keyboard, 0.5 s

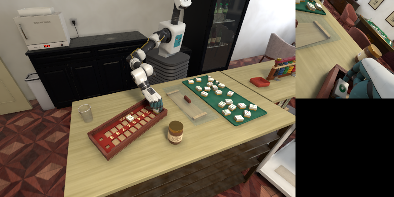R 37 568 661, 9 99 -9, 69 -13 -71, 20, tips 15 23 124, 15 72 125, 7 45 62, -10 42 56, -22 42 51. Base. Camera 611, -2 60 80, 100 3 0

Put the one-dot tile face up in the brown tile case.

> a2 f12 w1 i2 j1 x15
